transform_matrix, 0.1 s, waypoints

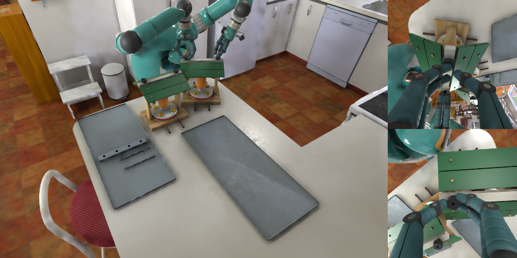R 289 -14 265, 1 0 -100, 53 85 0, 16, tips 0 -17 144, 12 15 145, -12 17 146. L 385 124 281, -20 -37 -91, 89 -46 0, 4, tips 0 11 146, 12 -10 147, -12 -10 146. Base. Camera 1319 -614 874, -61 39 -69, 53 85 0
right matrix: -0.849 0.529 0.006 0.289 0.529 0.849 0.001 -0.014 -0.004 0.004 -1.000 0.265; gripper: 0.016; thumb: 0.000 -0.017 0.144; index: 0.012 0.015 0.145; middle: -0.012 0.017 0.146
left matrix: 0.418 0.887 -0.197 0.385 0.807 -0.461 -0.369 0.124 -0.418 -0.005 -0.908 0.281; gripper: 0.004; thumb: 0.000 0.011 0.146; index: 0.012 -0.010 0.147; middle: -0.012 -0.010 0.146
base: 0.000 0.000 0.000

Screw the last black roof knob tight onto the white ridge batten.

right matrix: -0.589 0.808 0.005 0.289 0.808 0.589 -0.001 -0.014 -0.004 0.004 -1.000 0.262; gripper: 0.001; thumb: 0.000 -0.002 0.138; index: 0.012 0.004 0.142; middle: -0.012 0.003 0.141
left matrix: 0.429 0.883 -0.192 0.386 0.804 -0.470 -0.364 0.125 -0.412 0.002 -0.911 0.278; gripper: 0.006; thumb: 0.000 0.011 0.145; index: 0.012 -0.014 0.148; middle: -0.012 -0.009 0.146
base: 0.000 0.000 0.001
